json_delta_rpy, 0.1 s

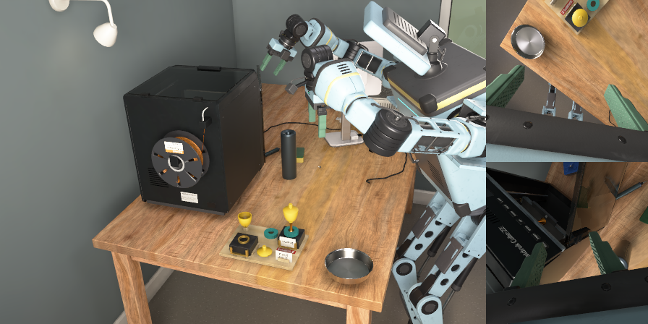R 524 -516 442, 53 -14 -84, -83 -30 -47, 60. L 480 95 448, 0 0 -100, 0 -100 0, 110. Base. Camera 830 1488 1082, -7 -88 -46, -99 12 -7

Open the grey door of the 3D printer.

{"right": {"position": {"x": 7.2, "y": -16.6, "z": -11.9}, "rotation": {"roll": 2.2, "pitch": 3.2, "yaw": -5.2}}}
